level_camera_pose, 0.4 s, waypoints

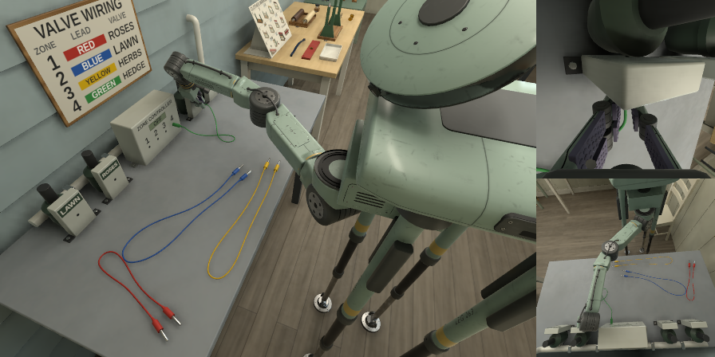R -270 653 1069, 12 87 49, 28 -50 82, 13. Base. Camera 726, 2 72 69, 100 -3 0
R433663517512587549528450582013 B500500500

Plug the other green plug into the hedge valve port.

R433663517512586549528450582028
